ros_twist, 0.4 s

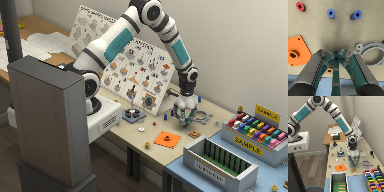R 554 -157 831, 0 0 -100, 54 -84 0, 8, tips 0 -13 146, 14 -5 144, 8 9 147, -6 8 146, -11 -3 146. Base. Camera -980 -1042 2034, 69 50 -52, 59 -81 0

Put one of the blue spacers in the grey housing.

twist: {linear: {x: -0.012, y: 0.082, z: 0.086}, angular: {x: 0.00, y: 0.01, z: 0.25}}
gripper: {position: 0.000}
thumb: {thumb_x: 0.000, thumb_y: 0.000, thumb_z: 0.000}
index: {index_x: 0.000, index_y: 0.000, index_z: 0.000}
middle: {middle_x: 0.000, middle_y: 0.000, middle_z: 0.000}
ring: {ring_x: 0.000, ring_y: 0.000, ring_z: 0.000}
little: {little_x: 0.000, little_y: 0.000, little_z: 0.000}
cmd_vel: {linear: {x: 0.000, y: 0.000}, angular: {z: 0.000}}
